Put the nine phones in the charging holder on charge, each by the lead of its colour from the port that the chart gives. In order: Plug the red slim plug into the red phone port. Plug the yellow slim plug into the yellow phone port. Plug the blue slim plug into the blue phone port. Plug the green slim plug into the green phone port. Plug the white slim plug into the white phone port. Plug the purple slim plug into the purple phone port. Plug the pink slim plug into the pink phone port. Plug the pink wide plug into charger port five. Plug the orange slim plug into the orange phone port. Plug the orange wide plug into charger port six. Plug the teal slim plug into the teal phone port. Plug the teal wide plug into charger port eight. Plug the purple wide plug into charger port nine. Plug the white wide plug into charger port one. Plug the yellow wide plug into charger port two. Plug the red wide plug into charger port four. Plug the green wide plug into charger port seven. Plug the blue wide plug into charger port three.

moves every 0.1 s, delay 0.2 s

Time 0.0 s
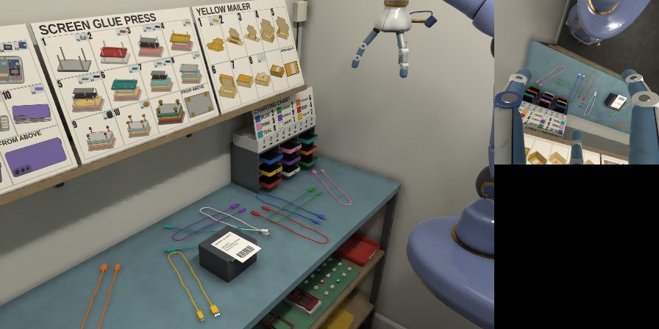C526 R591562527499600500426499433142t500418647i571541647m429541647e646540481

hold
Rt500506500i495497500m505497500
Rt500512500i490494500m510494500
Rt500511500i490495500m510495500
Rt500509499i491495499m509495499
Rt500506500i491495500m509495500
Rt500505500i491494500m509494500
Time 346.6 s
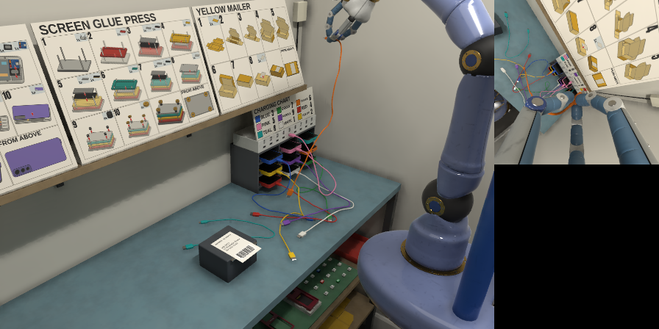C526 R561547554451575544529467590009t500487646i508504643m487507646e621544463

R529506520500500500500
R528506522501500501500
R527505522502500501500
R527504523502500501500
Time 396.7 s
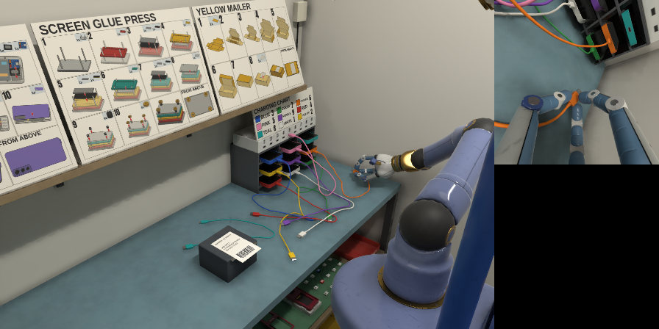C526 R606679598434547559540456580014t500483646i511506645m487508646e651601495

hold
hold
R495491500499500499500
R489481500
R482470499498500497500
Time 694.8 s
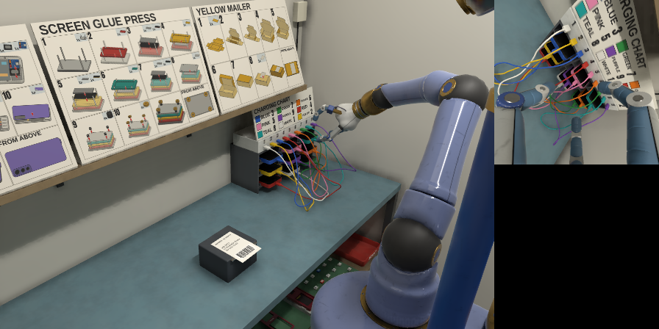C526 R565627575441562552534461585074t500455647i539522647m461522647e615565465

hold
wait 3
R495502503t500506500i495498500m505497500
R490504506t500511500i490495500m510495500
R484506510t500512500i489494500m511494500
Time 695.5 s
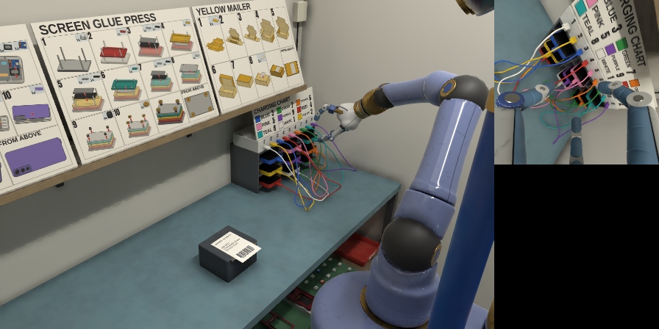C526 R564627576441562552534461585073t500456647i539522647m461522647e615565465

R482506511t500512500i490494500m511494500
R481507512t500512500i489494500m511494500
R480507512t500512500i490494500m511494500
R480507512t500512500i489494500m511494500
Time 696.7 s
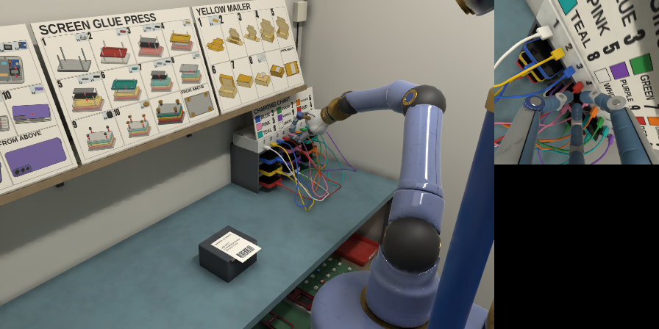C526 R541639591441562552534461586009t500487645i511506644m491506644e601576484

R496507503t500498501m496502502
R498503502
Ri501501500
hold
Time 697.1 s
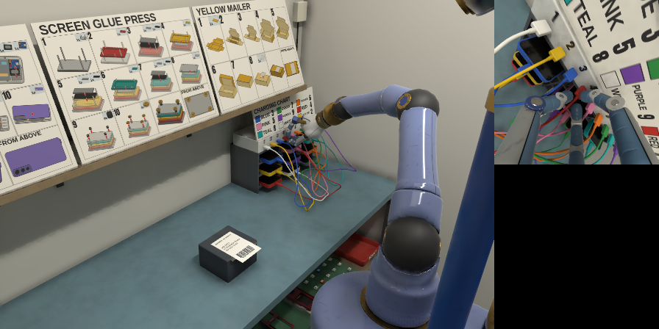C526 R539643593441562552534461585015t500484647i513508647m487508646e600579486

hold
Rt500505500i496497500m504498500
R499500500
Rt500501500i499499500m501499500
Rt500504498i495497497m506497497
Rt500501500i499499500m502499500
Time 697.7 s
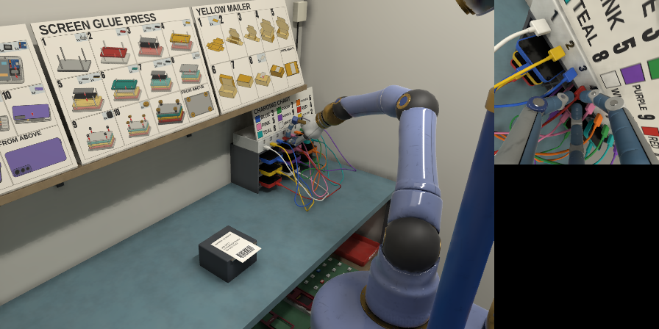C526 R539643593441562552534461585009t500488647i511506647m489507647e600579486

Rt500504498i496498498m504498498
R500499501t500506497i493496496m507496496
R498500502t500509496i489494494m511494494
R497500502t500504499i496498499m505497498
R496500502
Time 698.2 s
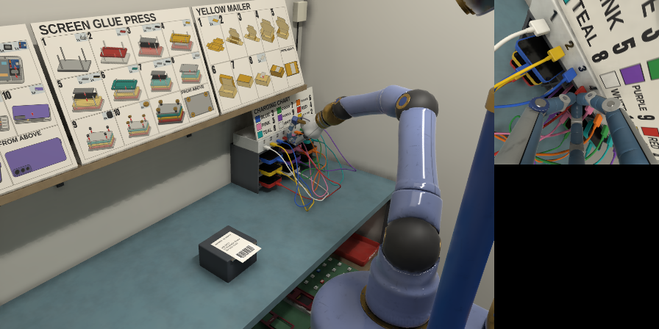C526 R539642593441562552534461585000t500491645i506503644m492505645e600579486

R495500503t500504498
R494500503t500505498i496498498m506497497
R493500503t500504498i498499499m504498498
R493500503t500503499i499500500m503499499
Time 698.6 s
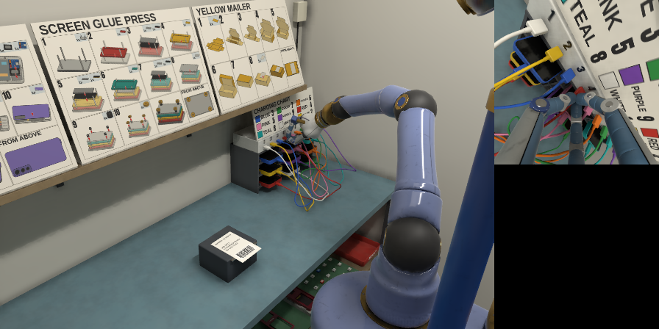C526 R539642594442562552534461585001t500490646i505503645m491504646e599579486

R493501503t500502499i501501500m503500499
Rm503500499
Rt500501500i501501501m502500500
Rt500502499i500500501m503500499
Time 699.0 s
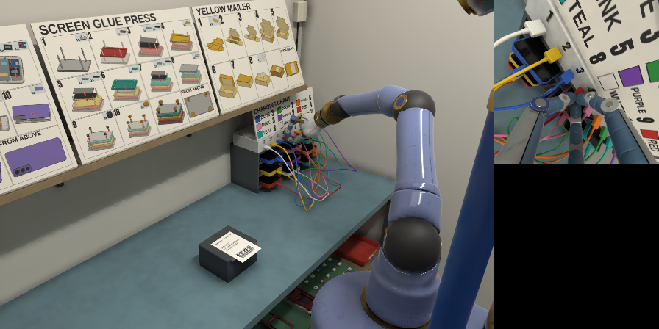C526 R538642594442562552534461585003t500490646i506504645m490504646e598579487

Rt500504499i498499499m505499498
hold
Rt500503499i499499499
Rm504499499
Rt500502499i501500500
hold
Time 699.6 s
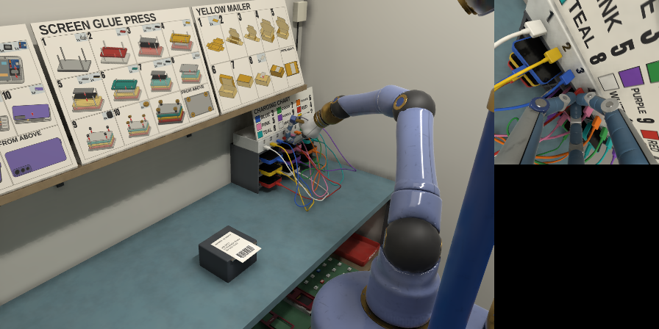C526 R538642594442562552534461585003t500490646i506504645m490504646e598579487

hold
R493500503t500504499i498499499m505499498
R493500504i497498499m506498498
Rt500505498m507498497
R493501504501500501500
Rt500504499i500500499m505499498
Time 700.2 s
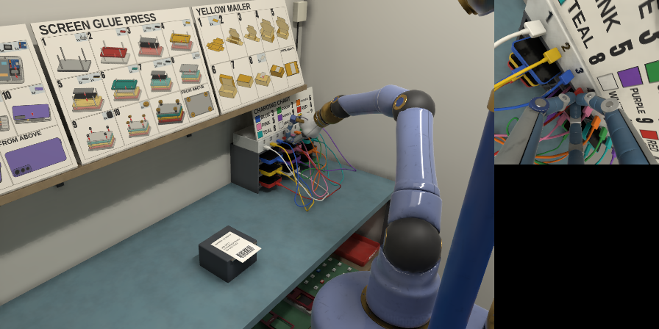C526 R538642594442563552534461585002t500490646i505503645m489504646e598579487

Rt500503499i501500500
R494501503m504500499
R496500501t500502500i501501501
R499500500m503500499
R499500500t500499500i503502501m501501499
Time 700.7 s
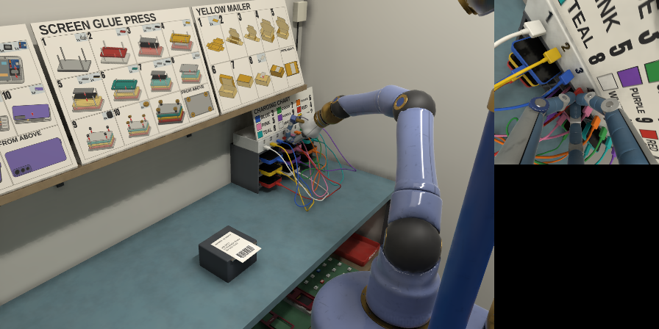C526 R538642594442562552534461585003t500490646i506504645m489504646e599579486

Rt500495500i507503501m497503500
Rt500492500i509504501m495504500
Rt500492501i507504501m494504501
Rm496503501
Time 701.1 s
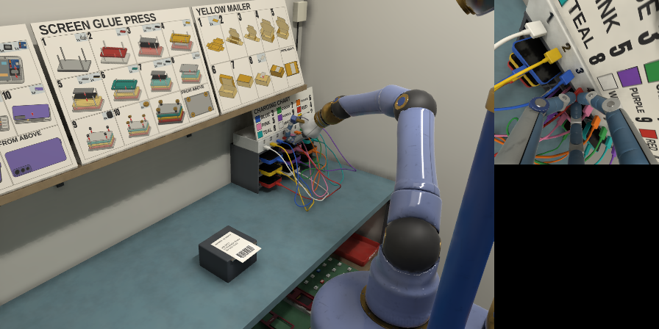C526 R538642594441562552534460585009t500488646i510506646m489506646e599579486

hold
R501500499
R502500499
R504500497t500501500
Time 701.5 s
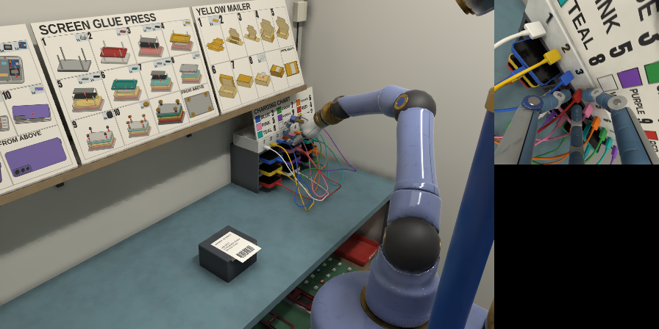C526 R538642594441562552534460585020t500481647i516509647m485509647e599579486

R506500495
R507500494
R507500494
R504500496
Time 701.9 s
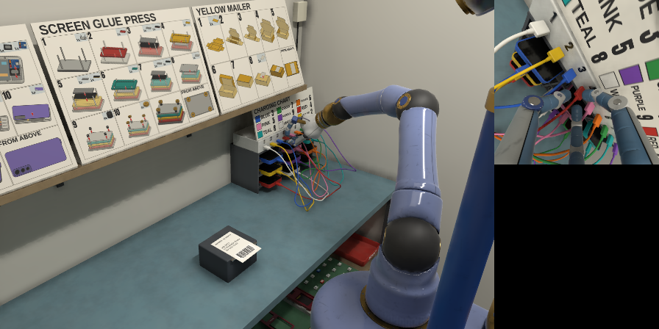C526 R540642592441561553535460585020t500482647i516509647m484509647e602578485

hold
hold
hold
hold
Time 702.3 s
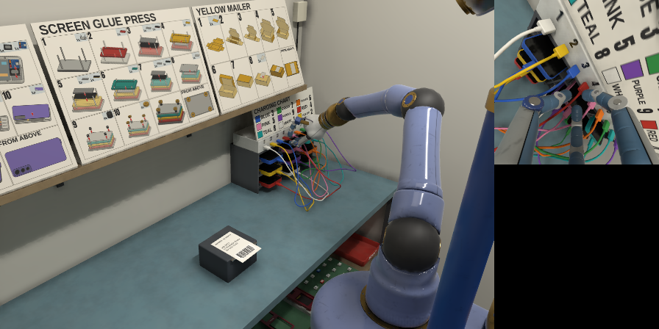C526 R541642591441562552535460585020t500482647i516509647m484509647e603577484

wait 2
R502495498t500502499i498499499m502499499
R503490497501500501500
R504487496502500502500
R505487496502500503500
R503488497
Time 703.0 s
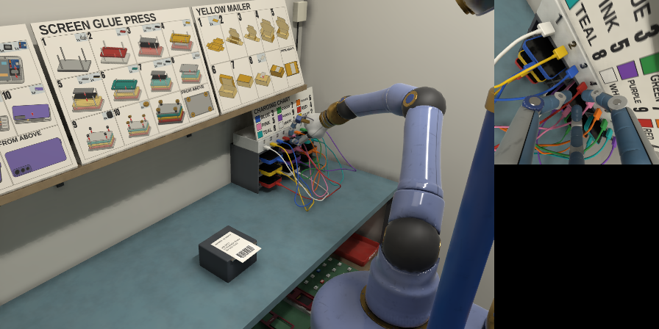C526 R542639590441560553535460585017t500484646i514508646m485509646e604576482

R503491498501500501500
R501495499
hold
R500500500
